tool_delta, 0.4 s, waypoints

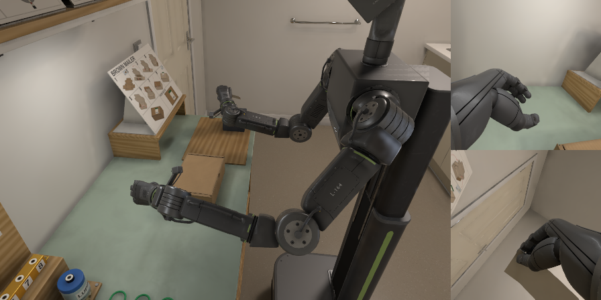R -34 548 1287, -19 39 90, -9 -92 38, 0, tips 13 34 104, 18 44 106, 3 43 105, -11 41 102, -23 40 92. L -233 579 665, -7 58 81, 99 15 -2, 28, tips 12 -19 104, 18 -60 105, 4 -59 105, -10 -60 102, -23 -62 92. Base. Camera 1599, 0 56 83, 100 1 0

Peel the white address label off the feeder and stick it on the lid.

R512495438508530481501t502514494i499491496m501496498r501498499 L500500500500500500501t500499500i500501500m500501499r500499500l500500500 B500501500
